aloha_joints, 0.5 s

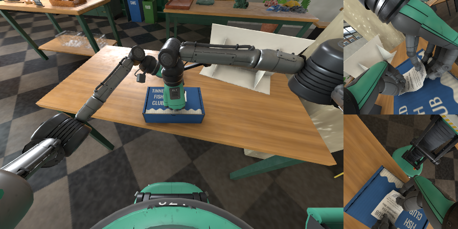R joints 97 23 -93 98 90 -93 -106, 470 -31 898, 57 -6 -82, -82 -7 -56, 0, tips 15 40 124, 21 51 125, 4 50 125, -13 47 122, -28 49 109. L joints 58 19 -42 78 85 -74 -53, 546 -25 890, 1 -28 -96, -3 96 -28, 0, tips 14 -43 123, 21 -52 126, 4 -50 125, -13 -51 122, -28 -53 109. Torso joints 224. Base. Head 0 46. Camera 142 0 1264, 58 0 -81, 0 -100 0
[1.012, 0.323, -0.726, 1.358, 1.488, -1.284, -0.929, 0.00, 0.014, -0.043, 0.123, 0.021, -0.052, 0.126, 0.004, -0.050, 0.125, -0.013, -0.051, 0.122, -0.028, -0.053, 0.109, 1.700, 0.395, -1.620, 1.706, 1.563, -1.618, -1.855, 0.00, 0.015, 0.040, 0.124, 0.021, 0.051, 0.125, 0.004, 0.050, 0.125, -0.013, 0.047, 0.122, -0.028, 0.049, 0.109, 0.224, 0.000, 0.000, 0.000, -0.001, 0.801]

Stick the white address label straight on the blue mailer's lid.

[1.008, 0.322, -0.729, 1.353, 1.486, -1.282, -0.933, 0.00, 0.018, -0.070, 0.109, 0.019, -0.035, 0.118, 0.005, -0.042, 0.121, -0.013, -0.052, 0.122, -0.028, -0.053, 0.109, 1.700, 0.395, -1.619, 1.705, 1.564, -1.619, -1.855, 0.00, 0.016, 0.040, 0.124, 0.021, 0.051, 0.125, 0.004, 0.049, 0.125, -0.013, 0.047, 0.122, -0.028, 0.049, 0.109, 0.224, 0.000, 0.000, 0.000, -0.001, 0.801]
